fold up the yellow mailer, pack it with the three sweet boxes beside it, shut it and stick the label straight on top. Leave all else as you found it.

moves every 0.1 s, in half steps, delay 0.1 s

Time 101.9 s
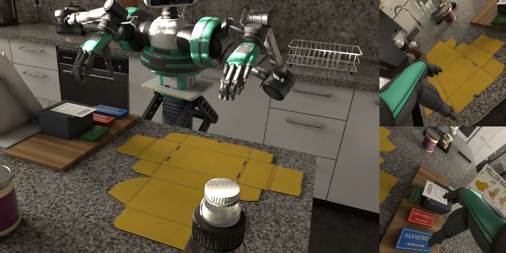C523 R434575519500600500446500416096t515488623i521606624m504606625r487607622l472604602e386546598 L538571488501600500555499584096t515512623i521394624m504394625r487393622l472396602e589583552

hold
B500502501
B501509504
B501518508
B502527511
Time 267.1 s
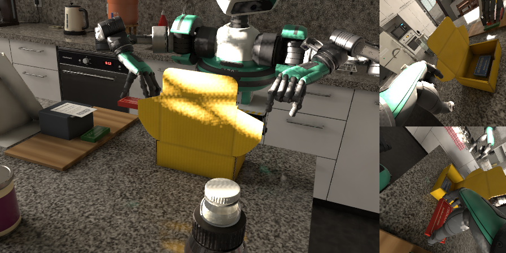C523 R473584494493598483594501465095t516491624i521601626m504601625r487595621l473596607e427557586 L564570450476597490587525542043t515493624i515414626m506456574r490460566l479461560e660550513

R609502433e531498406
R609504433e538494405
R607510434t498512503
R603512436
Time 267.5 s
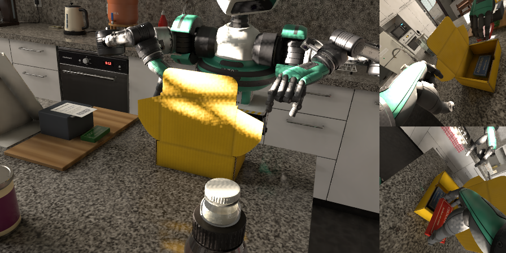C523 R497585479493598483594500466095t516491624i521601626m504601625r487595621l473596607e433557565 L564570450477597491587525542043t515493624i515414626m506456574r490460566l479461560e660550513

R592512444
R576514454t501510502
R557514464i500498500r500499500
R538510475498498499500t501491498i500504499m500498500r500497500l500498501
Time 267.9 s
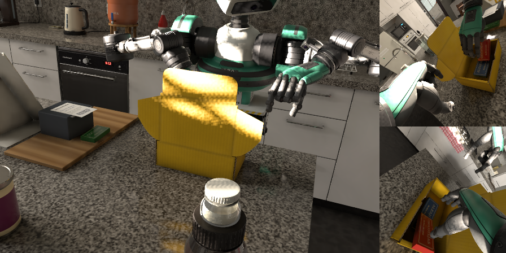C523 R516588468493598483594500466077t515504627i521596627m504595625r487595621l473596607e445557548 L564570449476597490587525542043t515493624i515414626m506456574r490460566l479461560e660550513

R518506487t500493498i500501499m500495500r500494500l500496502
Rt500494498i500501499r500494500
Rt500500499m500495500r500494500l500496501
Rt500502499i500498499m500495500r500494500l500495501
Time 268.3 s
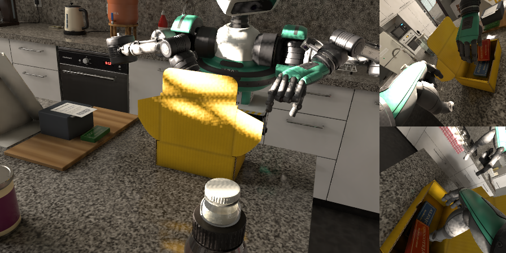C523 R520589466494598482594500467081t515497625i521596626m504591625r487589621l473592608e449558544 L564570449476597491587525542043t515493624i515414626m506456574r490460566l479461560e660550513

Rt500503500m500495500r500495500l500493501
Rt500504500i500497500m500495500r500495500l500494500
Rt500504500i500495500m500495500r500495500l500495500
Ri500495500m500495500r500495500l500496500
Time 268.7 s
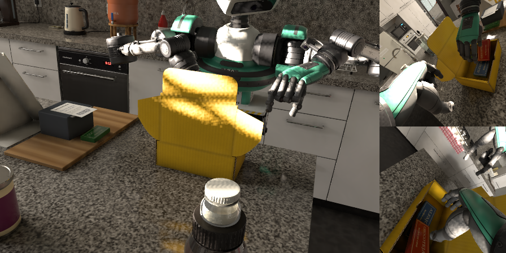C523 R520589466494598482594500467073t515501625i521593626m504585625r487583621l473584609e449558544 L564570449476597491587525542043t515493624i515414626m506456574r490460566l479461560e660550513

Rt500503500i500496500m500495500r500495500l500495500
Rt500504500i500495500m500495500r500495500l500495500
Rt500504500i500495500m500495500r500495500l500495500
Rt500504500m500495500r500495500l500495500
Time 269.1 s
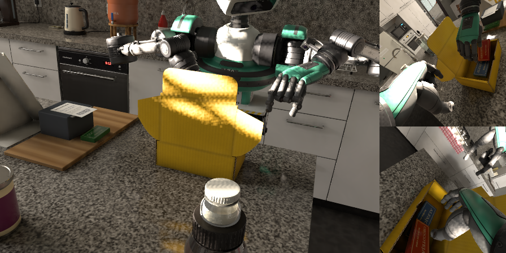C523 R520589466494598482594500467063t515505625i521587625m504579625r487577621l473578609e449558544 L564570450476597491587525542043t515493624i515414626m506456574r490460566l479461560e660550513

Rt500504500i500495500m500495500r500495500l500495500
Rt500505500i500495500m500495500r500495500l500495500
Rt500505500i500495500m500495500r500495500l500495500
Rt500505500i500495500m500495500r500496500l500495500
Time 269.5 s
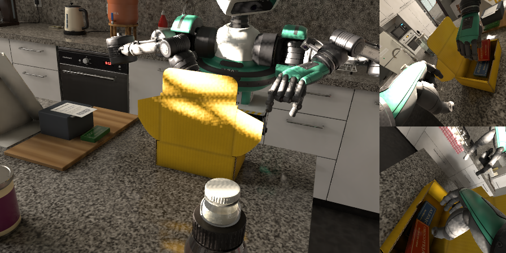C523 R520589466494598482594500467051t515510625i521581625m504572625r488570621l472572609e449558544 L564570450476597490587525542043t515493624i515414626m506456574r490460566l479461560e660550513

Rt500506500i500495500m500495500r500496500l500495500
Rt500506500i500495500m500495500r500496500l500495500
Rt500506500i500495500m500495500r500496500l500495500
Rt500506500i500495500m500495500r500496500l500495500
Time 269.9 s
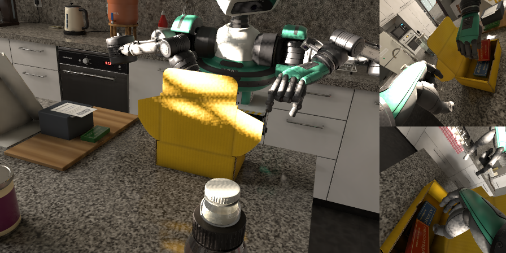C523 R520589466494598482594500467039t515517625i521575625m504566625r488565621l472565609e449558544 L564570450476597491587525542043t515493624i515414626m506456574r490460566l479461560e660550513

Rt500506500i500495500m500495500r500496500l500495500
Rt500506500i500495500m500495500r500496500l500495500
Rt500506500i500495500m500494500r500496500l500495500
Rt500506500i500495500m500494500r500495500l500495500
